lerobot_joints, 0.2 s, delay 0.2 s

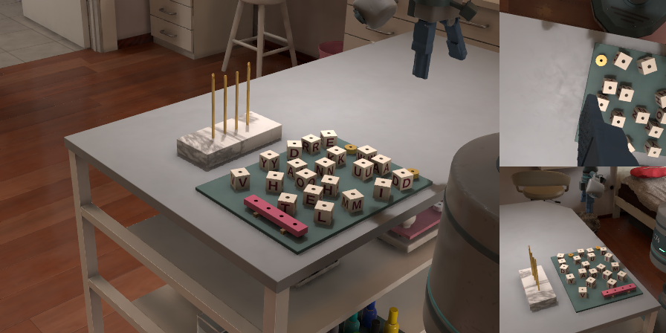R joints 25 27 120 -1 34 -23, 436 -205 215, 0 0 -100, 1 100 0, 90. Torso joints 220. Base. Camera -387 827 679, 70 -53 -47, -59 -81 2
{"j1.pos": 24.7, "j2.pos": 26.6, "j3.pos": 119.8, "j4.pos": -1.2, "j5.pos": 33.6, "j6.pos": -22.9, "grip.pos": 100, "t1.pos": 220.1, "forward.pos": 0.0, "left.pos": 0.0, "turn_left.pos": 0.0}

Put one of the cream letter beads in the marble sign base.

{"j1.pos": 13.1, "j2.pos": 29.3, "j3.pos": 120.0, "j4.pos": -1.7, "j5.pos": 30.9, "j6.pos": -7.3, "grip.pos": 41, "t1.pos": 220.0, "forward.pos": -0.1, "left.pos": 0.0, "turn_left.pos": 0.0}
